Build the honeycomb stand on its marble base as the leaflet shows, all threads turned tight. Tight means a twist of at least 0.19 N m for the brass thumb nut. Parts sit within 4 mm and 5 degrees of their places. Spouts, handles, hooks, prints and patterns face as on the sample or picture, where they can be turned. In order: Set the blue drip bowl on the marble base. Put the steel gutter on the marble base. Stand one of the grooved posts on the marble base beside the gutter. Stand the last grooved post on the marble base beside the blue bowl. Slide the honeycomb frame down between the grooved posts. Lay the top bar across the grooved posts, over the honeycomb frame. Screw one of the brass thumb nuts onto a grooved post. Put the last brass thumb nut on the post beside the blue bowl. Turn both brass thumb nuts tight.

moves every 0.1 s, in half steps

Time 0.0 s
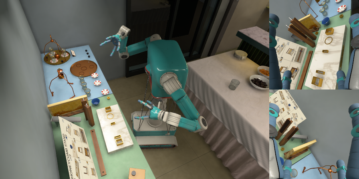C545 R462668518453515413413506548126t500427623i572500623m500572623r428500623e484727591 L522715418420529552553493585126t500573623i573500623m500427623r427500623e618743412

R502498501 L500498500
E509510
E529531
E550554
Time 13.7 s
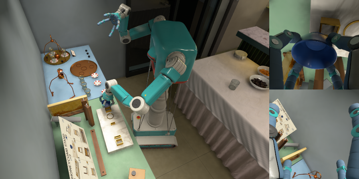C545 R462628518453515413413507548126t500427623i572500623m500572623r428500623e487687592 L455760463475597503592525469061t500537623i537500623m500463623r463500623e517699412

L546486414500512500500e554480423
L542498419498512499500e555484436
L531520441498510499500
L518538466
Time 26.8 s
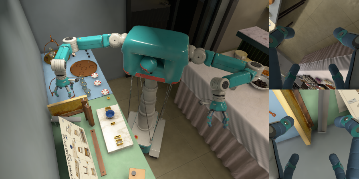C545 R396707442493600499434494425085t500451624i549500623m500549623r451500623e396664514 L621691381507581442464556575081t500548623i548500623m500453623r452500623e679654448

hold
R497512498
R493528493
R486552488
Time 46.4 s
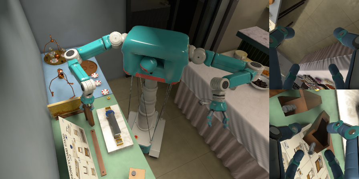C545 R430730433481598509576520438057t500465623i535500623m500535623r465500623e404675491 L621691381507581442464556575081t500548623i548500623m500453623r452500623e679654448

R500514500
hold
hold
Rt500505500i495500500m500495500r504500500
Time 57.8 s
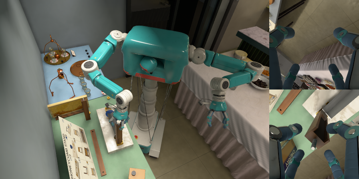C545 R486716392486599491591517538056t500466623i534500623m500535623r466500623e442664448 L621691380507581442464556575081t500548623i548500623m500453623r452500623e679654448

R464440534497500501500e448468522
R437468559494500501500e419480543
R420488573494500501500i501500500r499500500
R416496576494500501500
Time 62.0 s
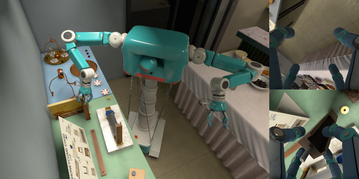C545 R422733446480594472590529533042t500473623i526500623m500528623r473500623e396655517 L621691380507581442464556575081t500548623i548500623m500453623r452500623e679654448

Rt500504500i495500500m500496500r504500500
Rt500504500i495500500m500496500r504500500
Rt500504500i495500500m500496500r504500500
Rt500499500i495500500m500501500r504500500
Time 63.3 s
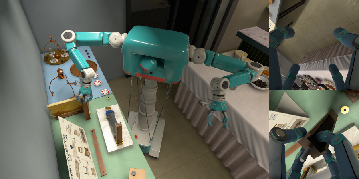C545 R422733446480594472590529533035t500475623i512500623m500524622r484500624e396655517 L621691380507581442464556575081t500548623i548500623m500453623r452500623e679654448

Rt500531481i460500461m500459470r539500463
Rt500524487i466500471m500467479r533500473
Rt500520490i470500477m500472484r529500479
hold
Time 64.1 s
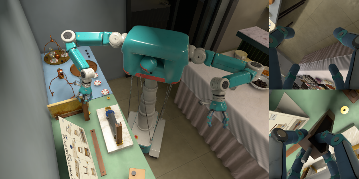C545 R422732446480594472590529533032t500477622i511500622m500522622r486500622e396654517 L620691380507581442464556575081t500548623i548500623m500453623r452500623e679654448

R500460500
R502464501
R500474500t500523487i467500473m500468480r532500475
Rt500526484i464500467m500465475r535500470
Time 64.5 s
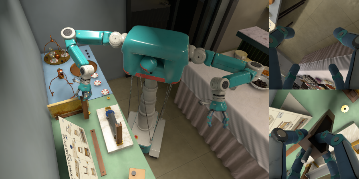C545 R422726446480594472590529533031t500477622i511500622m500522622r486500622e396650518 L621691380507581442464556575081t500548623i548500623m500453623r452500623e679654448

R501496503t500528482i462500463m500462471r538500466
hold
Rr537500466
hold
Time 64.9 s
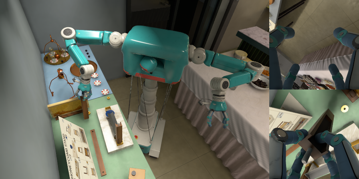C545 R422726446480594472590529533031t500478622i511500622m500522622r486500622e396650518 L620691380507581442464556575081t500548623i548500623m500453623r452500623e679654448

R500498500
hold
hold
hold
R503496502499506502500
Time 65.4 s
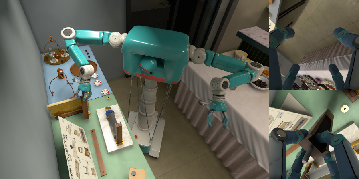C545 R422726446480594472590529533031t500478621i511500622m500522622r486500622e396650518 L621691380507581442464556575081t500548623i548500623m500453623r452500623e679654448

R508494503500512500500e501496488
R511492505500520500500e500502486
R514490505498528499500e500510486
R515490506500534500500e500514478
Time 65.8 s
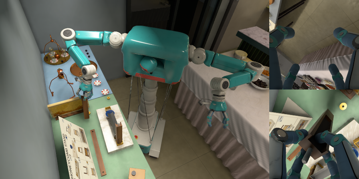C545 R424725447476594475594529520031t500478621i511500622m500522621r486500622e396651515 L621691380507581442464556575081t500548623i548500623m500453623r452500623e679654448

R515488506500538500500
R517488507501540498500
R517488507501538498500
R517488507500538500500
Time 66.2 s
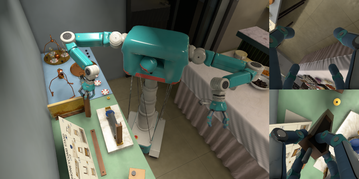C545 R427723448471594483596528493031t500478621i511500622m500522622r486500622e396654510 L621691380507581442464556575081t500548623i548500623m500453623r452500623e679654448

R517488507500540500500
R517488507500540500500
R516488509501538498500
R517490507501538498500
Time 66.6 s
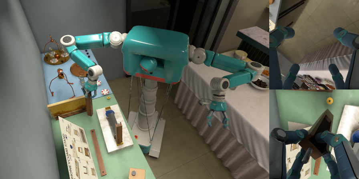C545 R430722450468595493590527466031t500478621i511500622m500522621r486500622e397657504 L621691380507581442464556575081t500548623i548500623m500453623r452500623e679654448

R517490507500538500500
R517488507498538499500
R517488507498540499500
R516488509500540500500
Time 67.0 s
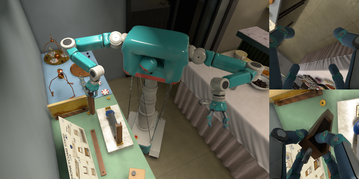C545 R434720451468595502576527441031t500478621i511500622m500522621r486500622e398660500 L621691380507581442464556575081t500548623i548500623m500453623r452500623e679654448

R517488507500538500500
R515488506498538499500
R517490507499538497500
R516490509501538498500r537500468e503488485
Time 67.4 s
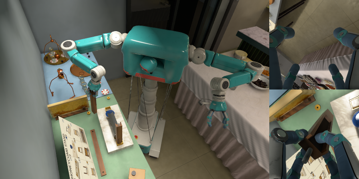C545 R437718453471595510557526422031t500478621i511500622m500522621r486500622e400662496 L621691380507581442464556575081t500548623i548500623m500453623r452500623e679654448

R514488507500540500500e504482483
R514488507498540499500e501486491
R516490509498538499500e504498491
R516488509498538499500e503488492
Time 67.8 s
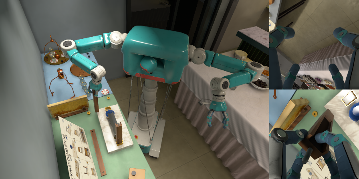C545 R441717454476595518532525409031t500478621i511500622m500522622r486500622e400659494 L620691380507581442464556575081t500548623i548500623m500453623r452500623e679654448

R517488507498540499500e501478491
R515488506501540498500
R516488509501538498500
R514486507498538499500
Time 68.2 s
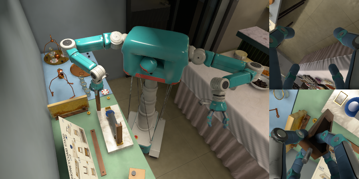C545 R444715456483596524505525403031t500478621i511500622m500522621r486500622e400657492 L621691380507581442464556575081t500548623i548500623m500453623r452500623e679654448

R516488509498538499500
R516488509498540499500
R516490509500540500500
R514490507500538500500
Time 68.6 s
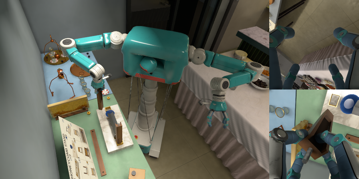C545 R448713458491596527476524406031t500478621i511500622m500522622r486500622e400656493 L621691380507581442464556575081t500548623i548500623m500453623r452500623e679654448

R516488509498538499500
R516488509498538499500
R516488509498538499500
R516488509498538499500
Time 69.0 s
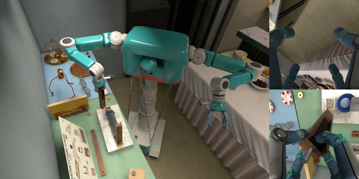C545 R451712459500596527451524416031t500478621i511500622m500522621r486500622e400655495 L621691380507581442464556575081t500548623i548500623m500453623r452500623e679654448

R516488509500538500500
R516490509500540500500
R516490509498540499500
R514488507498538499500
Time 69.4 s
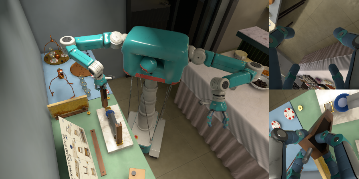C545 R455710461508596526429524434031t500478621i511500622m500522621r486500622e399654497 L621691380507581442464556575081t500548623i548500623m500453623r452500623e679654448

R514488507500538500500
R516488509500538500500
R515492510498536499500e496502517 Le501500498
R511512508498532499500e496510517
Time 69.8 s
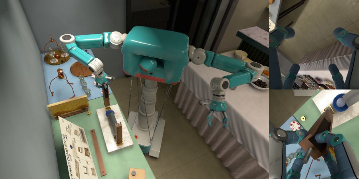C545 R458708462515596522413524456031t500478621i511500622m500522621r486500622e398653501 L621691380507581442464556575081t500548623i548500623m500453623r452500623e679654447

R510534507500524500500
R505540503500512500500
R502532501
R500516500
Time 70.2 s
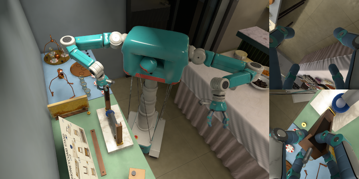C545 R459716463518596520409524466031t500478621i511500622m500522622r486500622e398657502 L620691380507581442464556575081t500548623i548500623m500453623r452500623e679654447

hold
hold
R501498503499500502500
R499500502t500528482m500461470r536501469
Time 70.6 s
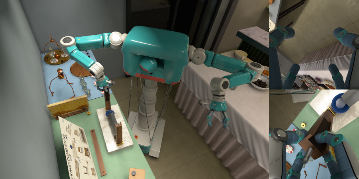C545 R459717463517596520409523466031t500478621i511500622m500522621r486500622e398658502 L621691380507581442464556575081t500548623i548500623m500453623r452500623e679654448

R500502500
R500502500
R502502501
R502504501
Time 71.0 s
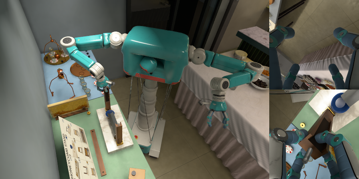C545 R459718462517597520409523466031t500478621i511500622m500522622r486500622e398658502 L621691380507581442464556575081t500548623i548500623m500453623r452500623e679654448

R502508501
R499510502
R499506502
hold
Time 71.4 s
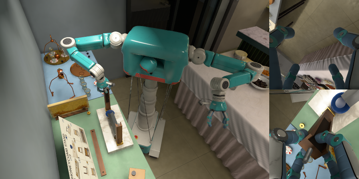C545 R459721463517597520409523466031t500478621i511500622m500522622r486500622e398659502 L620691380507581442464556575081t500548623i548500623m500453623r452500623e679654448

hold
hold
R502502501
R502508501
R500512500
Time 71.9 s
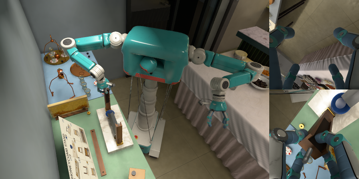C545 R459722463517597520409523466031t500478621i511500622m500522621r486500622e398660501 L621691380507581442464556575081t500548623i548500623m500453623r452500623e679654447

R499512502
R499510502
R502508501
R502504501
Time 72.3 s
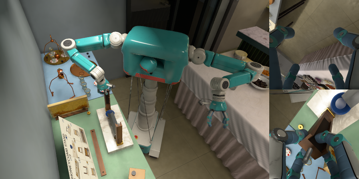C545 R459725463517597520409523466031t500478621i511500622m500522621r486500622e398662501 L621691380507581442464556575081t500548623i548500623m500453623r452500623e679654447

hold
R499500502
hold
Rt500522488i469501475m500468480r530501479
Rt500508497i488500494m500488495r511500495
Rt500499500i501500500m500501500r499500500
Rt500498500i502500500m500502500r498500500
Rt500497500i503500500m500503500r497500500
Rt500497500i503500500m500503500r497500500
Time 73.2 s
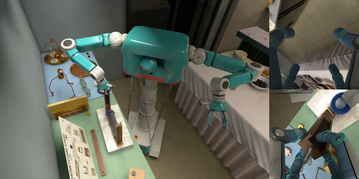C545 R459725463517597520409523466037t500475622i513500623m500525622r483500623e398662501 L621691380507581442464556575081t500548623i548500623m500453623r452500623e679654447

R502500501t500487501i521500500m500513501r482500500
Rt500489501i521500500m500511501r483500500
Rt500494501i517500500m500507501
Rr494500500
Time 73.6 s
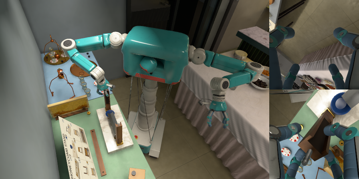C545 R459725463517597520409523466057t500464623i531500623m500535623r468500623e398662501 L621691380507581442464556575081t500548623i548500623m500453623r452500623e679654447

hold
hold
R500482500
R500464500
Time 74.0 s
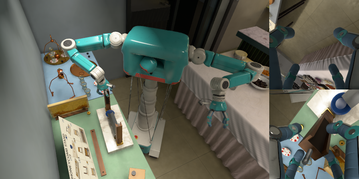C545 R459724462517597520409523466057t500465623i534500623m500535623r466500623e398662501 L620691380507581442464556575081t500548623i548500623m500453623r452500623e679654447

R499442502
R494428501499500502500t500498500i502500500m500501500r498500500
R465444498495506504500
R432474492491514506500t500499500
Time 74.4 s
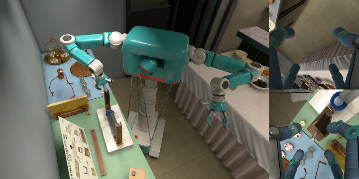C545 R456712462516597518408521467058t500464623i535500623m500535623r465500623e397654504 L621691380507581442464556575081t500548623i548500623m500453623r452500623e679654447

R410506489488518506500
R403528489485518507500
R403540486483520510500
R405546483484524513500
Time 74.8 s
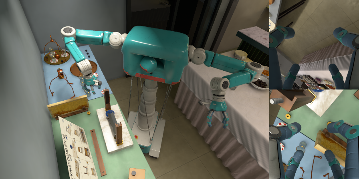C545 R436717459512599506403513478059t500464623i536500623m500536623r464500623e396648518 L621691381507581442464556575081t500548623i548500623m500453623r452500623e679654447

R413550481484526516500
R419554480483528517500
R429552480483528517500
R434550483483528517500
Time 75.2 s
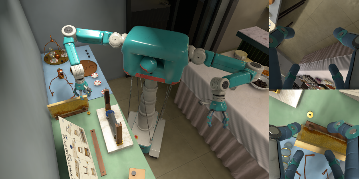C545 R418729454501600492400501498059t500464623i536500623m500536623r464500623e396649522 L621691380507581442464556575081t500548623i548500623m500453623r452500623e679654448

R432542492482528519500
R430532503484528520500
R425520516485528521500
R426508529486528520500
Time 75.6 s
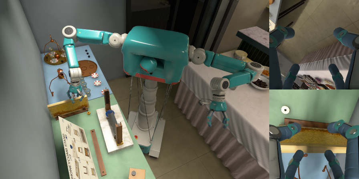C545 R403736454484597482403487519059t500464623i536500623m500536623r464500623e396650525 L621691380507581442464556575081t500548623i548500623m500453623r452500623e679654448

R431498537487526518500
R439490538490520515500
R454488534493514510500
R471488524497510508500
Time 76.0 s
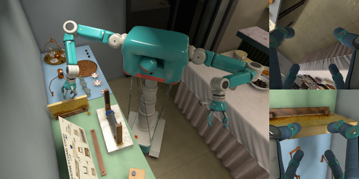C545 R389735461471593479409479535059t500464623i536500623m500536623r464500623e397644532 L621691381507581442464556575081t500548623i548500623m500453623r452500623e679654447

R486494513
R495496504499502502500
hold
hold
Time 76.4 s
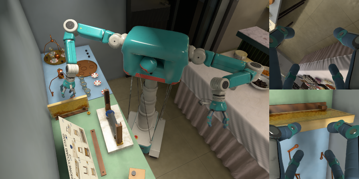C545 R387735463468593479410478538059t500464623i536500623m500536623r464500623e398643533 L621691380507581442464556575081t500548623i548500623m500453623r452500623e679654447

R500504500503500495500
R498510499507500490500
R492518497510500485500
R491526496515500479500
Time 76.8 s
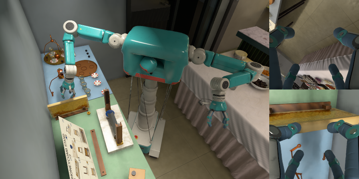C545 R387737462475595483409482537059t500464623i536500623m500536623r464500623e397645531 L621691381507581442464556575081t500548623i548500623m500453623r452500623e679654447

R492534494517500473500
R492536494518500471500e493538464
R492538494515500474500
R493540495512498479500
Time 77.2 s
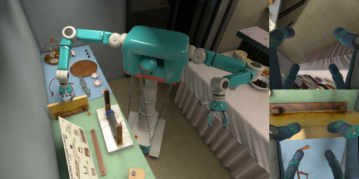C545 R385746461494600495407496536059t500464623i536500623m500536623r464500623e396653525 L621691380507581442464556574081t500548623i548500623m500453623r452500623e679654448

R498538499508498489500
R500530500503500495500
R501516503
hold
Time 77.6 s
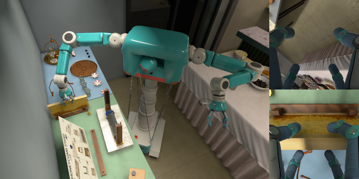C545 R385753461500600499406501535059t500464623i536500623m500536623r464500623e396659521 L621691380507581442464556575081t500548623i548500623m500453623r452500623e679654448

hold
R500498500t500504500i496500500m500496500r504500500
Rt500505500i495500500m500495500
Rt500505500m500495500r504500500
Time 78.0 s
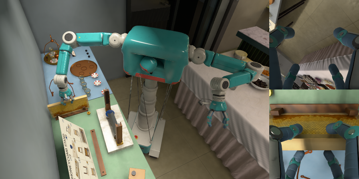C545 R385753461500600499406500535052t500468623i533500623m500533623r467500623e396659521 L621691380507581442464556575081t500548623i548500623m500453623r452500623e679654448

Rt500505500i495500500m500495500r504500500
Rt500505500i495500500m500495500r504500500
Rt500505500i495500500m500495500r504500500
Rt500505500i495500500m500495500r504500500
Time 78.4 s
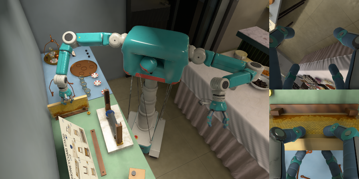C545 R385753461500600499406500535041t500473623i528500623m500527623r471500623e396659521 L621691380507581442464556575081t500548623i548500623m500453623r452500623e679654448

Rt500505500i495500500m500495500r504500500
Rt500500499i495500500m500495500r504500500
Rt500499500i495500500m500495500r504500500
Ri500500499m500500499r504500500
Ri500500499r504500500
Rm500501500r502500501
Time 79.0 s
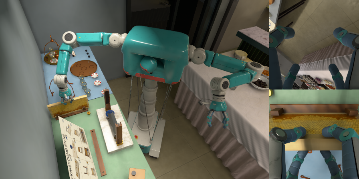C545 R385753461500600499406500535038t500473623i526500623m500524623r477500623e396659521 L621691380507581442464556575081t500548623i548500623m500453623r452500623e679654448

Rt500514495i479500492m500480492r517500492
Rt500526486i463500478m500464478r533500478
Rt500533478i455500464m500457464r542500464
Rt500526484i461500473m500463473r535500474
Rt500522488i466500479m500468479r531500480
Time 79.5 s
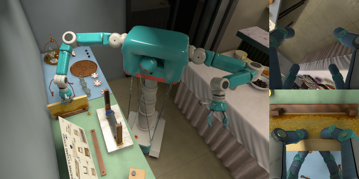C545 R385753461500600499406500535030t500478622i523500622m500521622r479500622e396659521 L621691380507581442464556575081t500548623i548500623m500453623r452500623e679654448

hold
hold
R499480502
R499462502
R499438497t500524485i462500473m500464474r534500475
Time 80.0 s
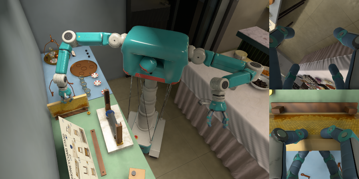C545 R385749461500600499406500535030t500478622i523500623m500521622r479500622e396658522 L620691380507581442464556575081t500548623i548500623m500453623r452500623e679654448

R502416497t500527483i459500469m500461470r537500471
R503424499t500530480i457500464m500458465r540500466
R502446501
R502472501
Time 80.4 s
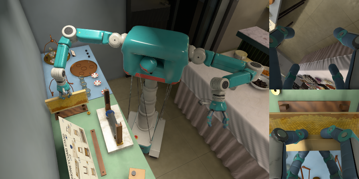C545 R385738461500600499406500535030t500478622i523500623m500521623r479500622e396650525 L620691380507581442464556575081t500548623i548500623m500453623r452500623e679654448

Rm500458464
hold
hold
R508476498499496502500
R519460494499490502500
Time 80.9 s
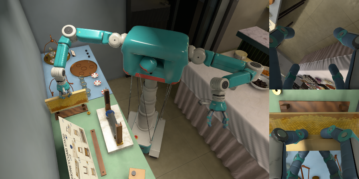C545 R386736461500600499406500533030t500478622i523500623m500521623r479500622e396649525 L620691380507581442464556575081t500548623i548500623m500453623r452500623e679654448

R532438488500484500500
R544424486500478500500
R551410482500474500500
R557402481500470500500
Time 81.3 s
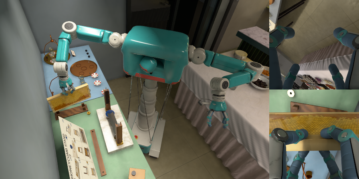C545 R395721457500600499401500517030t500478622i523500623m500521623r479500622e397644526 L620691380507581442464556575081t500548623i548500623m500453623r452500623e679654448

R558396479500470500500
R558396479499470502500
R559396478499470502500
R561398479500468500500t500529481i457500463
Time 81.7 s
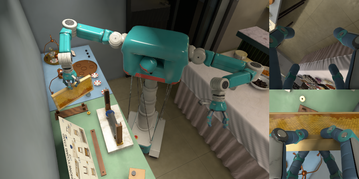C545 R408701453499600499400498494029t500478622i523500623m500521623r479500622e397639525 L620691380507581442464556575081t500548623i548500623m500453623r452500623e679654447

R564402478500468500500
R568408476500466500500e500496458
R572418474500464500500e499500448
R575430472500462500500e501504440
